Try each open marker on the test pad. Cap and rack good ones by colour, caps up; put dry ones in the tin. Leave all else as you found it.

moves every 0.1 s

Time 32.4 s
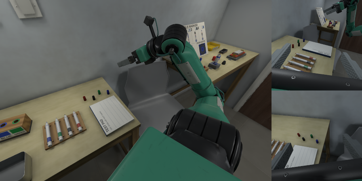C540 R491559370429552548556499583110e589602350 L400570282563507577577503436110e397639190 E447540

R500499499 L500499499
E510501
E534505
E568510
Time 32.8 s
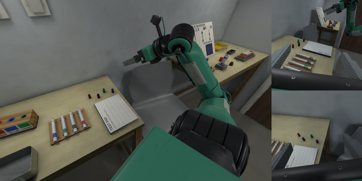C540 R497559370431552551559499581110e595602347 L403570286567507574574503433110e396639194 E449540

E599514
E617517
E619517
E602515
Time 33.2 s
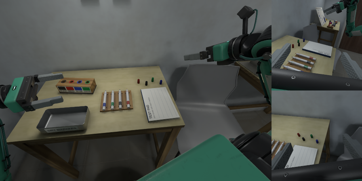C544 R568557354465552578591499541110e642600286 L445568327594507532532503405110e394637250 E478544

E569510
hold
hold
hold
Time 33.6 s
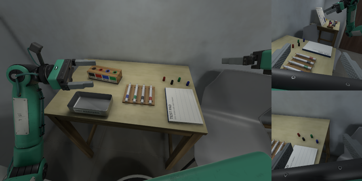C546 R589557341479552583597499525110e650599261 L463568335599507515515503401110e399636269 E488546

hold
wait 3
R499497498 L499497498
R499492498e500493500 L499493498e500494500
R499486499e500487500 L499487499e501487499
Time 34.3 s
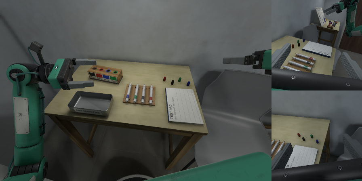C546 R590556340479552583597499524110e650599260 L463567335599507515515503401110e399636269 E489546

R499480499e500481499 L499481499e501481499
R499476498e501477500 L499477499e500478501
R500472498e502473502 L500473499e499476504
R500473499e502473502 L500473499e499476504
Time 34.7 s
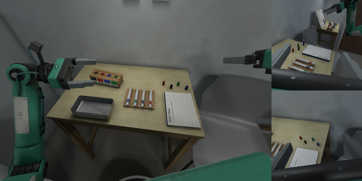C546 R590555340479552583597499524110e651598260 L463567335599507515515503401110e399636270 E489546

R499477499e501477501 L499476499e499478501
R499478499e500478500 L499478498e500479500
R499477499e500478500 L499478498e501479500
R499478499e500478500 L499479499e501479500
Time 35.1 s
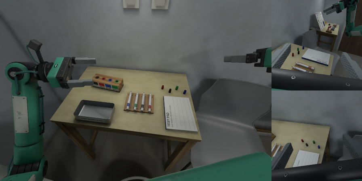C546 R590555340479552583597499524110e651597261 L463566335599507515515503401110e399635270 E489546

R499479499e500480499 L499480499e500480499
R499479498e500480499 L499480499e500480499
R499478498e500479500 L499479499e500479500
R499477498e500478500 L500477499e500478501
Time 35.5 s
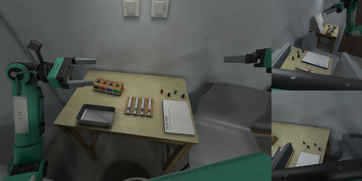C546 R590555340479552583597499524110e651598261 L463566335599507515515503401110e399635270 E489546

R500477499e500478500 L500477498e500478501
R500478499e500478500 L499478498e500479500
R499478499e500479500 L499479499e501480500
R499478499e500478500 L499478499e501479500
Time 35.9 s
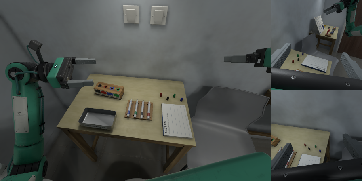C546 R590555340479552583597499524110e651598261 L463566335599507515515503401110e399635270 E489546

R499481498e499481498 L499481499e501480498
R499485498e498486497 L499485498e501483496
R499491498e498492498 L499491498e501490497
hold
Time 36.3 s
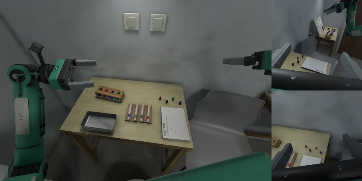C546 R590557340479552583597499524110e650600260 L463568335599507515515503401110e400636269 E489546

R499498499
hold
hold
hold
hold
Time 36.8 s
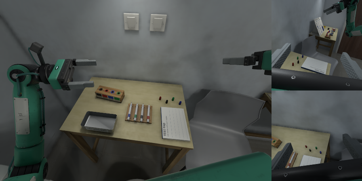C546 R590557340479552583597499524110e650600260 L463568335599507515515503401110e400636269 E489546

R498500499
R497502500499500501500
R495504501498500503500e498503504
R493506503497500504500e497506507
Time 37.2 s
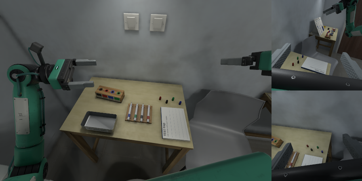C546 R588558341478553582597503524110e650600260 L463568335599507515515503401110e400636269 E489546

R491508504497500505500e495507507
R489511504496500506500e494508508
R486513505495500507500e493509510
R483514506494500508500e492509513
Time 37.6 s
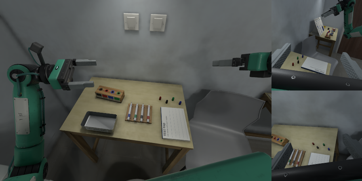C546 R584564343473556578596513524110e647604264 L463568335599507515515503401110e400636269 E489546

R480515506493499509500e490510515
R476517506492498510500e488511517
R472517507492498509500e488511519
R468517506491498509500e486510522
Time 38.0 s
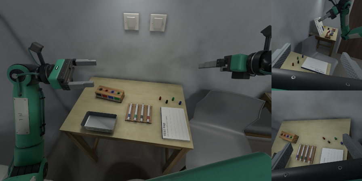C546 R575571347464560572593528523110e642609271 L463568335599507515515503401110e400636269 E489546

R464517505490498509500e484510524
R460518504490498509500e482510526
R456517503490497508500e481509528
R453516501489496507500e479507530
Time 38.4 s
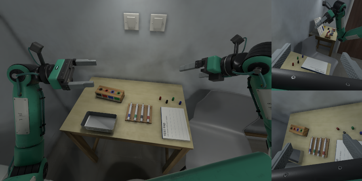C546 R558579349454565561588543520110e635613282 L463568335599507515515503401110e400636269 E489546

R450515498489496506500e478504532
R448514495489496505500e477502533
R447513493490495503500e475500534
R446513490490495501500e474496535
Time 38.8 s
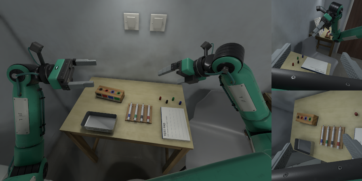C546 R534587348446571545583552517110e625613296 L464568335599507515515503401110e400636269 E489546

R446513487490495500500e473493535
R449513485491496498500e473490534
R451513482492496496500e473487534
R454514480492496495500e473484533
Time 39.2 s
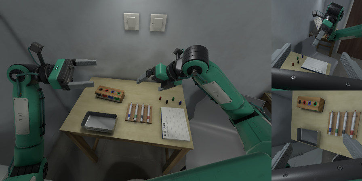C546 R512593341447579532585551515110e614609311 L464568335599507515515503401110e400636268 E489546

R458515479493496494500e473481531
R463515479495497492500e474479529
R468516480497498491500e474477527
R473517481498499490500e476475525
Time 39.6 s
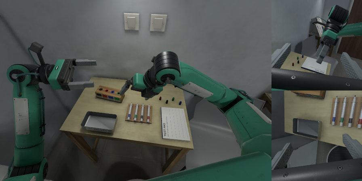C546 R498601333457587524590541514110e602600324 L464568335599507515515503401110e400636268 E489546

R479518482499500490500e478473523
R484518484500501490500e479473520
R489518487501501489500e480473518
R493517490502501489500e481472516
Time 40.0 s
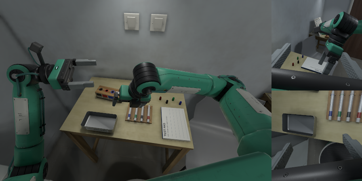C546 R491609328472592526596526513110e593589333 L464568335599507515515503401110e400636268 E489546

R496517492502502490500e483474513
R499515494503503491500e485476511
R502513496504502491500e485477509
R504512498504502492500e488479507
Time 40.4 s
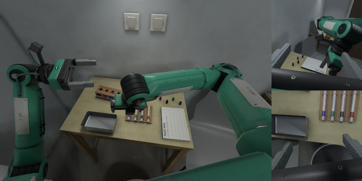C546 R491616326486594531599512511110e586578338 L464568335599507515515503401110e400636268 E489546

R505511500503503493500e491480506
R505509501503503494500e492482505
R505506501503502495500e492487503
R504504500503501496500e493490502
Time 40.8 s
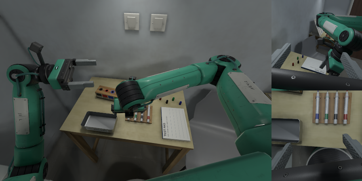C546 R493619327494593535600504507110e582570340 L464568335599507515515503401110e400636268 E489546

R504503500502501497500e494492501
R503502500501501498500e498495501
hold
hold
hold
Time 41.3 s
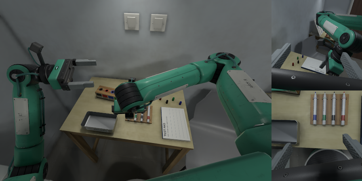C546 R494621327497593537600500506110e581568340 L464568335599507515515503401110e400636268 E489546

hold
hold
R501499498
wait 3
R500499499 B504498494
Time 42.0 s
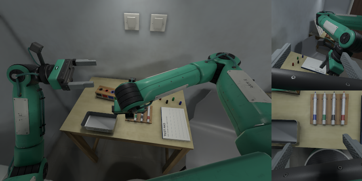C546 R494621327497593537600500506110e581568340 L464568335599507515515503401110e400636268 E489546

B515494479
B528489462
B536485451
B536484449
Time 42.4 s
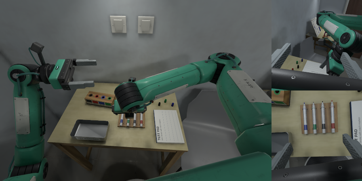C546 R494621328498593537600500506110e581568341 L464568336599507515515503401110e401636269 E489546

B530487458
B518492475
L498497492
hold
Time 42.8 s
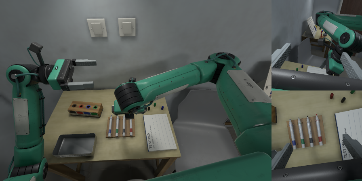C546 R494620326497593537600501506110e580568339 L464568334599507515515503401110e399636267 E488546

hold
hold
hold
hold
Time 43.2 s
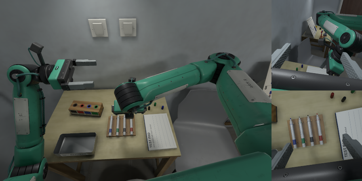C546 R494621327497593537600500506110e580568340 L464568335599507515515503401110e400636268 E489546

hold
hold
hold
hold
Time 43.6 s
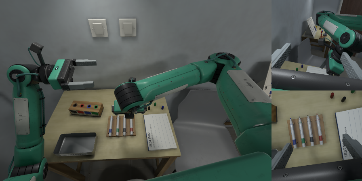C546 R494620327497593537600500506110e581568340 L464568335599507515515503401110e400636268 E489546

R499515504500500500474 L506507501495498505500
R498530508500500500460 L512515502490496511500
R498537510500500500460 L514518502488495513500
R498537510501500500460 L514518503487495513500
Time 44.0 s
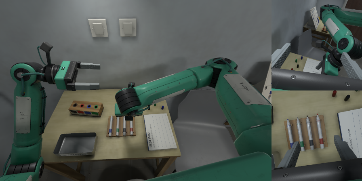C546 R493631330498593537600500506066e581574339 L468573336596521518520493402110e396633269 E489546

R498537510501500500467 L513518502488495513500
R498533509e500515497 L511518502488494513500
R499521505 L509518502488493512500
L507519503489493512500
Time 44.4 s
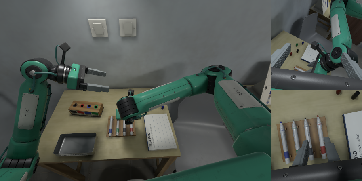C546 R492644334498593537600500506033e581581338 L472581337590540520529482406110e393628273 E489546

L504520503490492512500e497491508
L501520503490491512500e498493507
L499520503491490512500
L497522504491489512500
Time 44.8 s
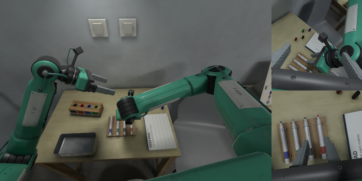C546 R492645334498593537600500506033e581581338 L473589339578558522544474414110e391625276 E489546

L494522504492488512500
L491522504493487511497
L487522504493486511500
L485521504494485511482
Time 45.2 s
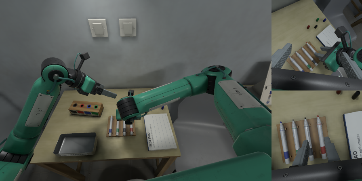C546 R492645334498593537600500506033e581581338 L469601341560575528566474429107e388623276 E489546

L484519504495485510500
L483517504496486509484
L481517504497486508500
L479517504497485508485
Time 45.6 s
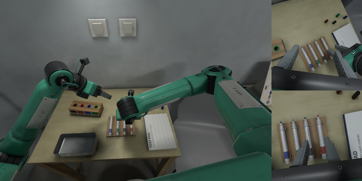C546 R492645334498593537600500506033e581581338 L461609343542584535583480447076e385621275 E489546

L478516504498484509500
L476516504498484509485
L475517504498484509500e489494495
L476517504498484508484e485489497
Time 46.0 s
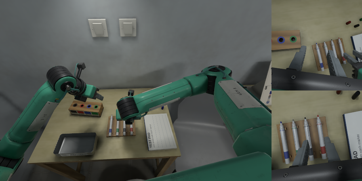C546 R492645334498593537600500506033e581581338 L451617346522589539594490469046e381620273 E489546

L475516504498484509500e483485499
L477515503499485508500e485485500
L486509501499490505500e491490500
hold
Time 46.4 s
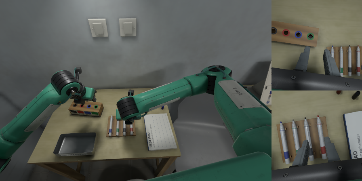C546 R492644334498593537600500506033e581581338 L442623347505591540599500489030e375614272 E489546

hold
L501499499
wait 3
L501498499
hold
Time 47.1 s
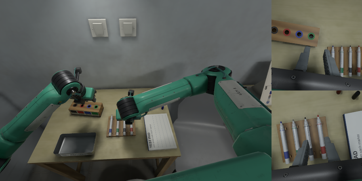C546 R492645334498593537600500506033e581581338 L442623347504592540599500489030e375614272 E489546

L501499499
hold
hold
R503515507
R506531514
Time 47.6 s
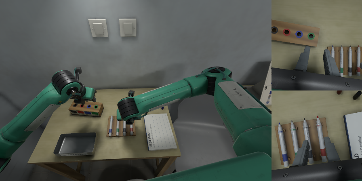C546 R493649336498593537600500506033e581582338 L442623347504592540599500489030e376614272 E489546

R507534513
R505527509
R502518505e501507498
R501513502500501500500e499504499
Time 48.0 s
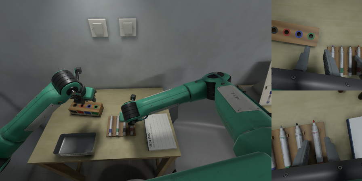C546 R494660340498593537600500506033e583587336 L442623347504592540599500489030e375614272 E489546

R500511500
R500510500
hold
R500501499
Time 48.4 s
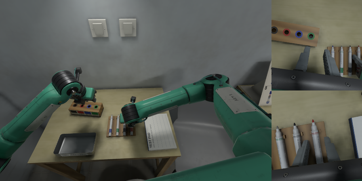C546 R494664340498593537600500505033e583589335 L442623347504592540599500489030e375614272 E489546

R500500499500500501467
hold
hold
hold
R500498499
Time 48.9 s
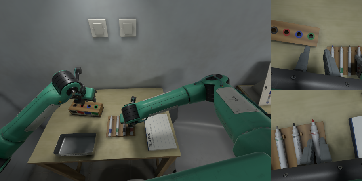C546 R494664340498593537600500505013e583589335 L442623347504592540599500489030e375614272 E489546

R500489499
R501478500
R501473500
R501475499
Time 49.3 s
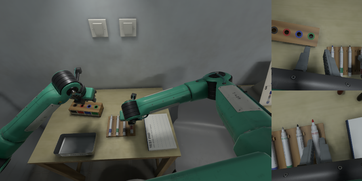C546 R494658340497593537600501505013e584586336 L442623347504592540599500489030e375614272 E489546

R500484499e499490503
hold
hold
hold
